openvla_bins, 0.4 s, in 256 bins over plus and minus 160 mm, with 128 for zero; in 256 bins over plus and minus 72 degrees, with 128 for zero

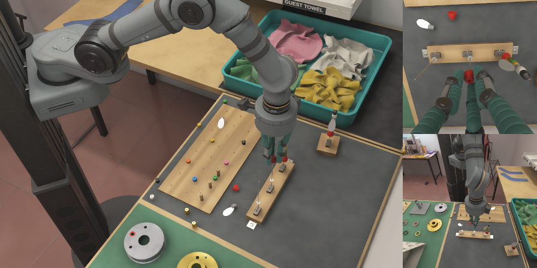R 192 62 1172, 9 65 75, -16 -74 66, 19. Base. Camera 1908, -9 -65 -75

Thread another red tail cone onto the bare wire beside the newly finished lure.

130 146 149 128 128 128 21 128 128 128
